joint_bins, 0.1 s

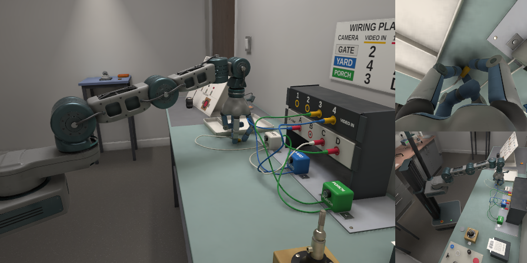R joints 13 -1 72 15 8 95 111, 747 -151 21, -2 2 -100, -65 -76 0, 9, tips 0 -11 157, 36 0 157, 0 16 161, 24 0 98. Torso joints 530. Base. Camera 63 -824 393, 57 75 -34, 79 -61 -3

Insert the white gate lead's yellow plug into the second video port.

128 128 128 129 130 127 127 0 128 127 128 128 128 128 128 128 128 128 128 128 128 128 128 128
